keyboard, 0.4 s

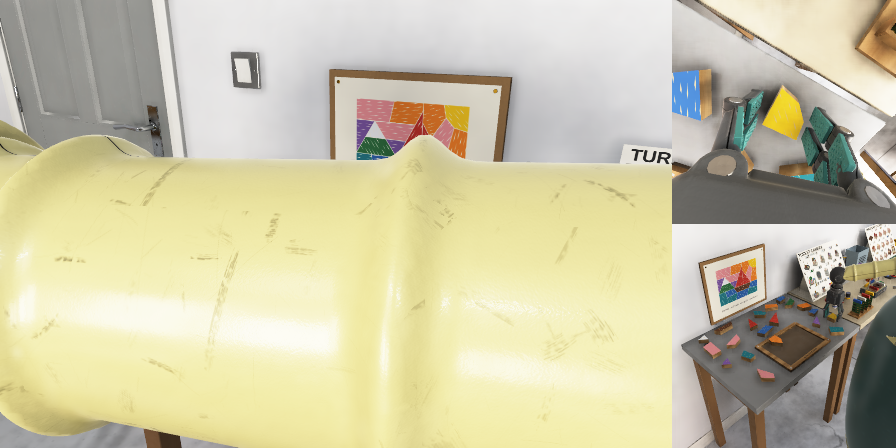R 213 424 544, 0 100 0, -34 0 -94, 63. Base. Camera 455, 0 38 93, 100 1 0

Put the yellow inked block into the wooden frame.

> d1 x19
